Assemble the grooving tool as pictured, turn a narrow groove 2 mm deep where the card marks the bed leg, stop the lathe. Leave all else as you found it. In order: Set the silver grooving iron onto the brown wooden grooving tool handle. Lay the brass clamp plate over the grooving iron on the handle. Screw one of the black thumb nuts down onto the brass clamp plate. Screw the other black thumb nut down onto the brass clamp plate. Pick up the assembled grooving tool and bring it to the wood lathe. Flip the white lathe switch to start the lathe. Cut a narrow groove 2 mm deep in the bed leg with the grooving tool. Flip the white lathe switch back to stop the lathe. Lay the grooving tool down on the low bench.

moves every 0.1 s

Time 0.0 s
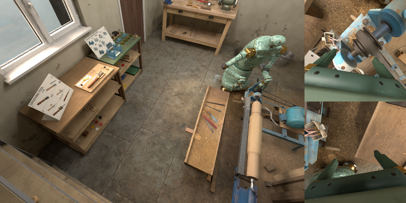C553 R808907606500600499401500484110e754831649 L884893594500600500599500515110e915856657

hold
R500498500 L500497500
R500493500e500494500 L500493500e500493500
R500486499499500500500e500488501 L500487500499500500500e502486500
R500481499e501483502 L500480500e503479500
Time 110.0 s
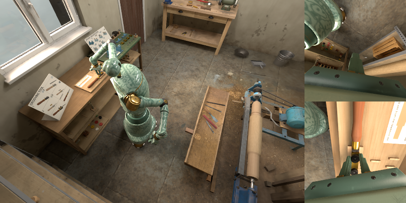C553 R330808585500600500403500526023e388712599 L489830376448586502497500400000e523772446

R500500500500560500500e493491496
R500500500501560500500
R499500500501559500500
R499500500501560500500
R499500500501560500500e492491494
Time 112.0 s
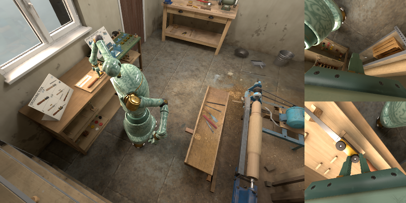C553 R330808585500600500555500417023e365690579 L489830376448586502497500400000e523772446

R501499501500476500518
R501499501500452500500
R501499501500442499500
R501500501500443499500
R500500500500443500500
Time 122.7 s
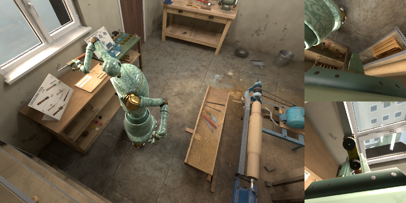C553 R289739559421501561500400501024e358692574 L489830376448586502497500400000e523772446

R499496501502499501500
hold
R501497500501500500500
R501497500
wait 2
B498500501
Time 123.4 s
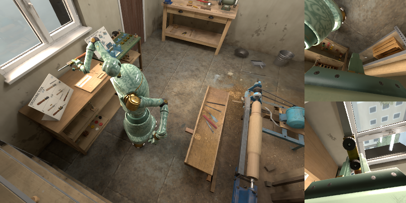C553 R288738559421501561500400501024e358692574 L489830376448586502497500400000e523772446

B494499502
B488498504
B481497506
B475497509
B470496511
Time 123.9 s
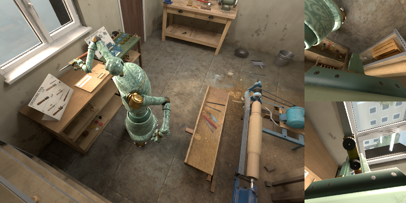C553 R293739560420501560500400501024e363692577 L497830381448586501499500400000e530772452

B465495512
B459494514
B454493516
B449492518
R501498500502500500500 B445492520
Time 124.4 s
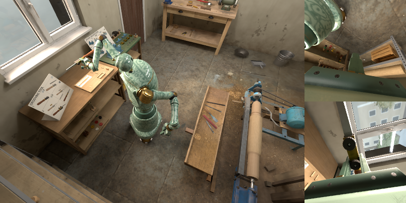C553 R307739565417501555500400501024e376692586 L521830398448586498504500400000e550772471

B442492520
B437491522
B434490523
B431489524
B430489524
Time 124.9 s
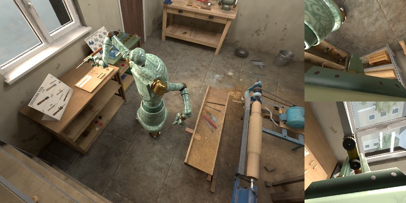C553 R328739575412500548500400500024e395692600 L555830425449586493512500401000e577772500

B429489525
R501497500 B427489526
B426488526
B426488526
B426488526
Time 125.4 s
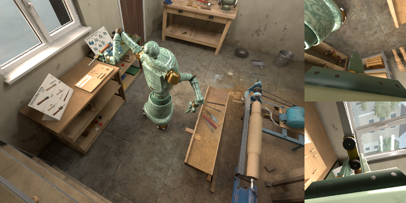C553 R351738587408500539500400500024e415692619 L591830460449586489522500402000e606772537

B428489525
B429489524
B430489524
B433490524
B435490523
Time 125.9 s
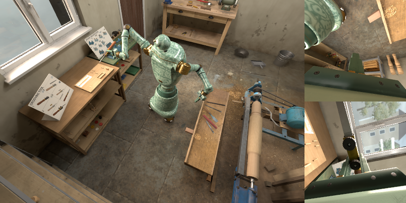C553 R372739601405500531500400500024e432692639 L623830497451586484531500405000e630772575

B439491521
B443492520
B447492519
B451492517
B455493515
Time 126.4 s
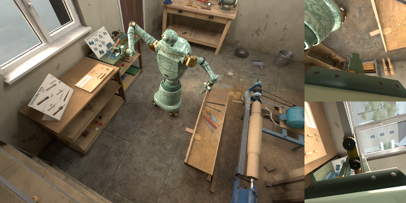C553 R388738614403500524500400500024e445692656 L645830528452585480538500407000e647772606

B461495514
B466496512
B471496510
B477496508
B483497506
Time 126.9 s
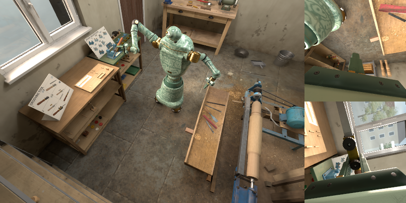C553 R396738622402500520500400500024e452692666 L657830547453585478541500409000e656772625

B490499503
B496500501
B497501501
B493502503
B488504505
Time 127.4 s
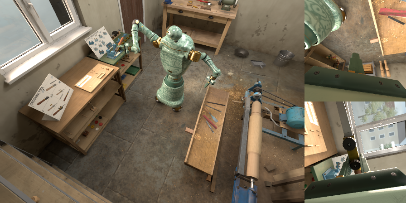C553 R398739623402500519500400500024e454692668 L660830551453586478542500409000e658772629

B483506506
B478508508
B473510511
B467512512
B462513514
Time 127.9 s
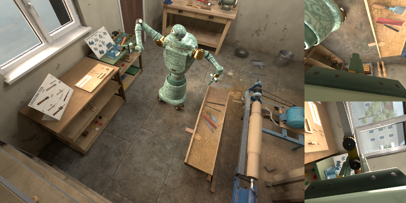C553 R410739625401500515500400500024e464692672 L674830562454586476545500411000e669772640

B458514516
B454516517
B450517518
B447518520
B443519522
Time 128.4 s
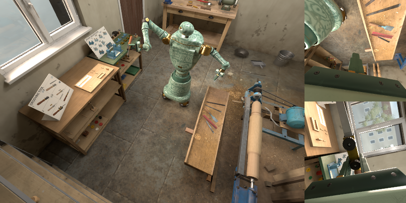C553 R432739630400500509500400500024e482692680 L699830584456586473551500414000e690772662

B440520522
B438521523
B436522524
B434522525
B432523525
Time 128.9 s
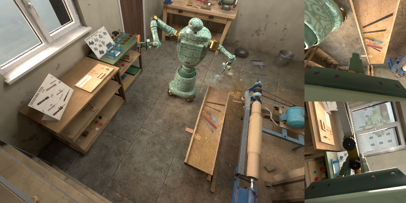C553 R460739639400500500500400500024e506692694 L731830617458586470558500419000e714772693

B432523525
B432523525
B432523526
B433523526
B434522525
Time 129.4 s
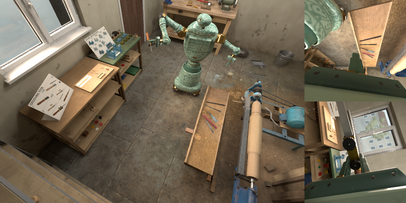C553 R490738652400500491500400500024e531692710 L762830656461586466566500425000e738772730

B435522524
B436522523
B438521523
B441520522
B445518521
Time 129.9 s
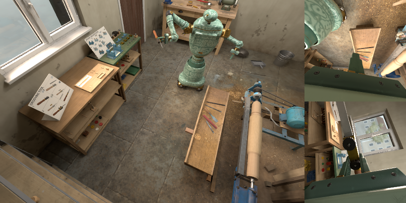C553 R517738666402500482500400500024e552692728 L787830693464585462572500431000e757772765

B448518520
B451517518
B455515516
B460514515
B465512513
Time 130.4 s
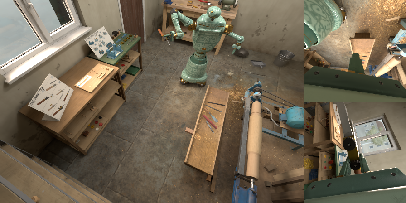C553 R536738678403500476500400500024e567692742 L803830723467585460577500436000e769772793

B469511512
B474509510
B480507507
B485505506
B490504504
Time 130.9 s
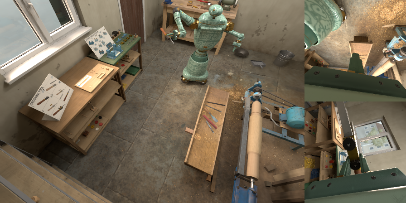C553 R545738685404500472500400500024e574692750 L811830739468585459579500438000e774772807

hold
hold
hold
hold
hold
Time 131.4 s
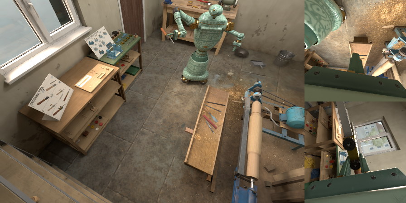C553 R546739685404500472500400500024e575692750 L812830740468586459579500439000e775772809

hold
hold
hold
hold
B500501500
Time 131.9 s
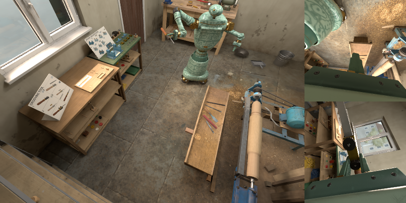C553 R546739685404500472500400500024e575692750 L812830740468586459579500439000e775772809

B502505501
B506512503
B509519504
B512527506
B516534507
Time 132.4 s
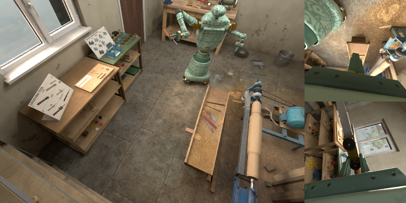C553 R556739677404500470500400500024e582692744 L821830736469586458580500440000e781772805

B519541508
B522546510
B524552511
B526556512
B528560513
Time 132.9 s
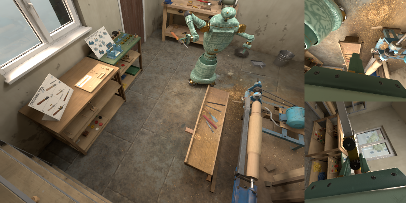C553 R585739656406500467500400500024e607692725 L848830725471586457582500443000e804772793

B529563513
B530565513
B530564514
B530565514
B529565514
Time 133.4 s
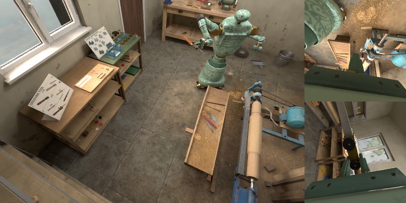C553 R624739630407500462500400500024e642692700 L882830712473586456585500447000e835772778

B528562513
B527559512
B526556511
B524550511
B521545510
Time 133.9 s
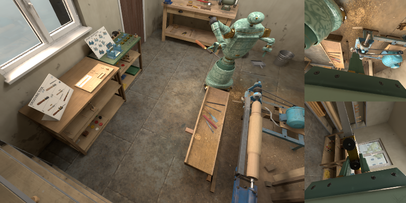C553 R658738609409500458500400500024e674692680 L913830703475586455587500451000e864772766

B518539508
B515533507
B512526506
B509518504
B505510502
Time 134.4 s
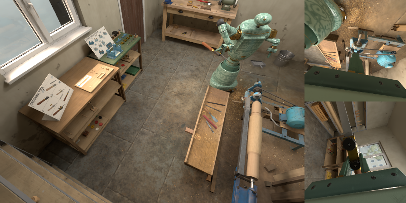C553 R675738600410500456500400500024e692692669 L928830699476586454588500453000e879772761

hold
hold
hold
hold
hold
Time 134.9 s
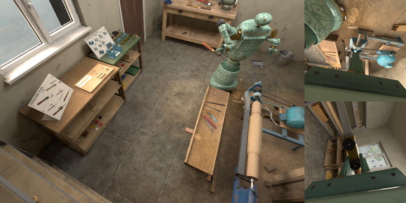C553 R675739600410500456500400500024e693692669 L928830699476586454588500453000e880772760

hold
hold
hold
hold
hold
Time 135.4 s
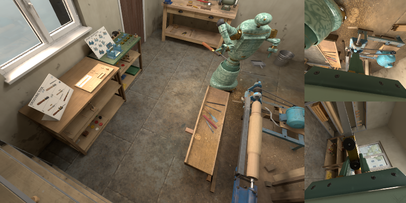C553 R675739600410500456500400500024e693692669 L928830699476586454588500453000e880772760

hold
hold
hold
hold
hold
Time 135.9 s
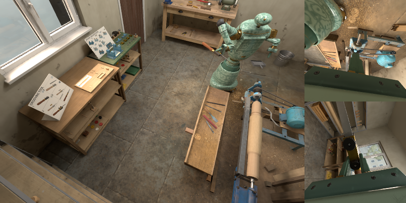C553 R675739600410500456500400500024e693692669 L928830699476586454588500453000e880772760

hold
hold
hold
hold
hold
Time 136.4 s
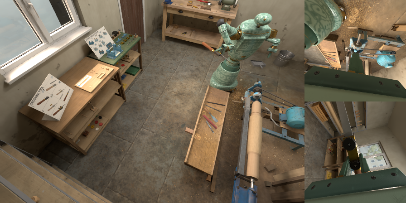C553 R675739600410500456500400500024e693692669 L928830699476586454588500453000e880772760

hold
hold
hold
hold
hold
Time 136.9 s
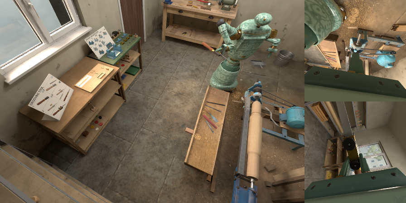C553 R675739600410500456500400500024e693692669 L928830699476586454588500453000e880772760

hold
hold
hold
hold
hold
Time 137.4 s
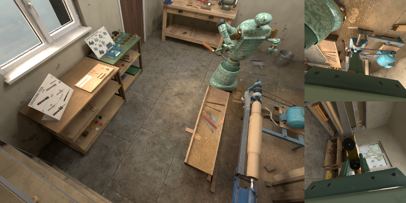C553 R675739600410500456500400500024e693692669 L928830699476586454588500453000e880772760

hold
hold
hold
hold
hold
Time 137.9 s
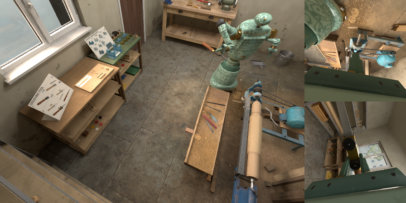C553 R675739600410500456500400500024e693692669 L928830699476586454588500453000e880772760

hold
hold
hold
hold
hold
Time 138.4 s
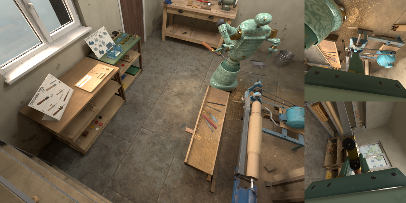C553 R675739600410500456500400500024e693692669 L928830699476586454588500453000e880772760

hold
hold
hold
hold
hold
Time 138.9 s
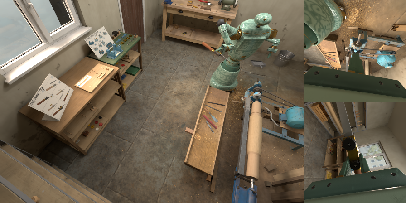C553 R675739600410500456500400500024e693692669 L928830699476586454588500453000e880772760

hold
hold
hold
hold
hold
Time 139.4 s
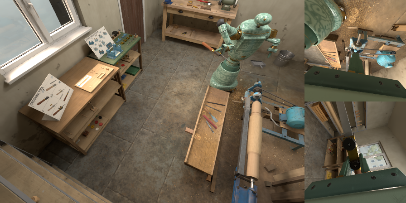C553 R675739600410500456500400500024e693692669 L928830699476586454588500453000e880772760

hold
hold
hold
hold
hold
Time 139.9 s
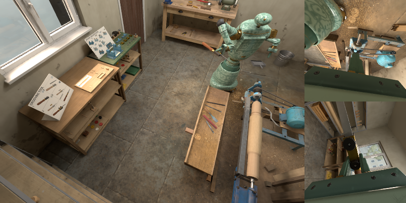C553 R675739600410500456500400500024e693692669 L928830699476586454588500453000e880772760

hold
hold
hold
hold
hold
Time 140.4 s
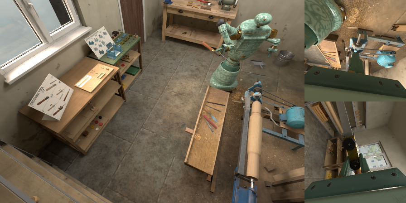C553 R675739600410500456500400500024e693692669 L928830699476586454588500453000e880772760

hold
hold
hold
hold
hold
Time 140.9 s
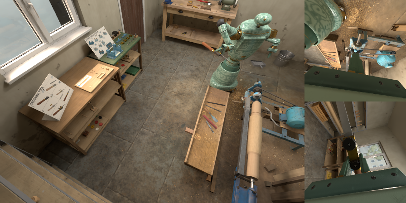C553 R675739600410500456500400500024e693692669 L928830699476586454588500453000e880772760

hold
hold
hold
hold
hold
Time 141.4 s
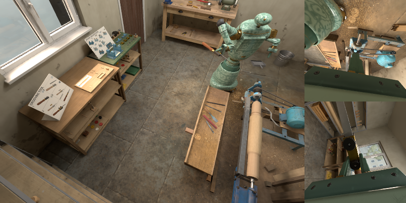C553 R675739600410500456500400500024e693692669 L928830699476586454588500453000e880772760

hold
hold
hold
hold
hold
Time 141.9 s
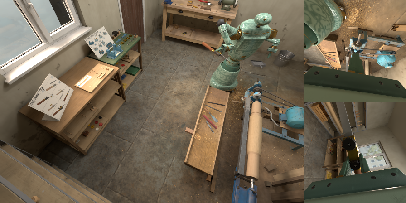C553 R675739600410500456500400500024e693692669 L928830699476586454588500453000e880772760

hold
hold
hold
hold
hold
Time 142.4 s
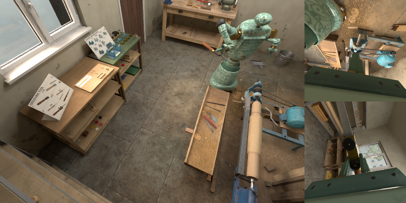C553 R675739600410500456500400500024e693692669 L928830699476586454588500453000e880772760

hold
hold
Re492510504
Re483523510
Re479532512
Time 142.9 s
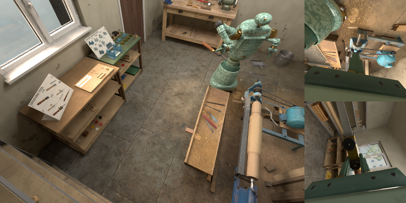C553 R675738600410500456500400499024e689696671 L928830699476586454588500453000e880772760

Re480536512
R501498500e482537511
Re485537509
R496500502500501500500e490529508 L497503499500500501500
R488503504500504498500e495512507 L491509497501500503500
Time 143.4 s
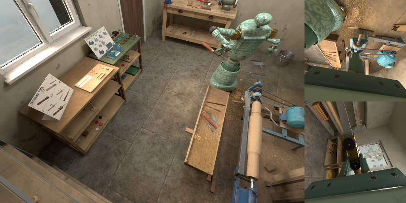C553 R674739600410501457499400500024e680715676 L927831698475585454588501453000e880772760

R476511508501509494500e499501505 L481519492502501507500
R463522512502514490500e500498504 L470528486503503511500
R458534513504517486500e498504503 L461533481504504513500
R461544513506517483500 L455532478505505513500
R470553511507514481500 L452530477505506513500
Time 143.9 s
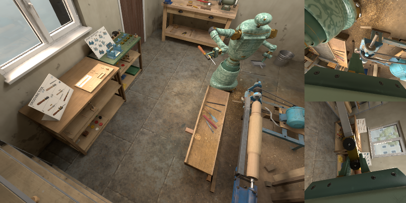C553 R654757605405527483473404498024e679718678 L907846689455581463582522448000e880779756

R480559507508511481500 L450527476505508513500e503520485
R492561502509508481500 L449523475505510512500e501522483
R503563498509506480500 L447519474505511511500e503522481
R512563493508503480500 L446516474505512509500e504521480
R521559488508500482500 L447512475505513508500e504522477
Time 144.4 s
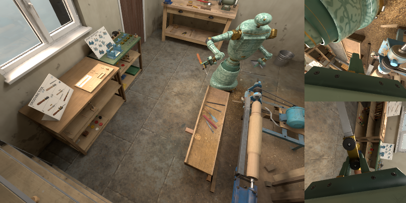C553 R653791604421561500439421489024e679749675 L879858676434573481564542436000e881791746

R529555484508498483500 L447509475504515507500e504522474
R536552482508496483500 L446508475504517506500e503523470
R540548480508495484500 L445505475504519504500e502524465
R544544479507494485500 L446503476503520502500e500524461
R547539477506493486500 L447501476502522500500e498524456
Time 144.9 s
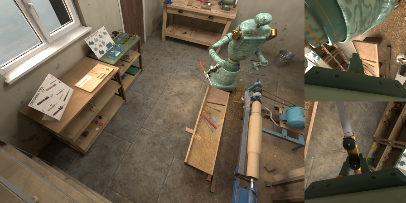C553 R672818593442582504420445474024e691773664 L849861662427568510537551422000e882803729

R550535477506492486500 L448500476501525498500e495523449
R553531477506491487500 L451499475500527494500e492520443
R556528476506490488500 L455499475498528491500e487516439
R558524476505489488500 L462499474496529487500e482511439
R559520477505489489500 L470499472493529483500e478506439
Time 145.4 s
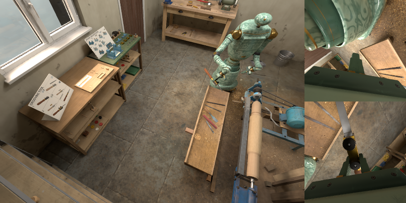C553 R700835580462592505417468455024e706783650 L825861649454579540501546411000e876813699

R559515478505488490500 L479499469490528480500e476500443
R561511478504488490500 L486498466487527478500e474494449
R562508479504488491500e536507478 L492496461484526476500e474490453
R563506481504487491500e538505478 L498494456482525473500e476487456
R564503482503486492500 L503491451478523471500
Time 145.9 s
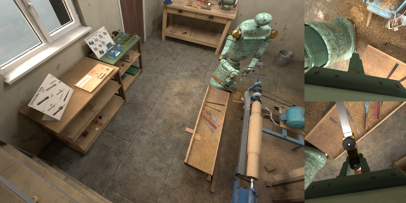C553 R733842569478597505426487434024e724788637 L820860628513596524472527408000e863810671

R566499482502486493500 L505485445475521470500
R565496485503486494500 L506479444473519471500
R565494486503485494500 L505473444471518472500
R563492489502485494500 L503474454475514477500
R562489491501485495500 L502479467481509484500
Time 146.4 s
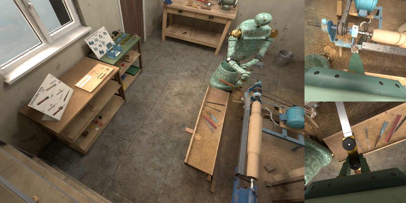C553 R767841561489599505446498416024e745784627 L823848600558576471451503413000e854800653

R552489494501488497500 L501487483489505491500
R537490496500491498500 L500494494
R520493498500495499500
R507495500 L500500501
hold
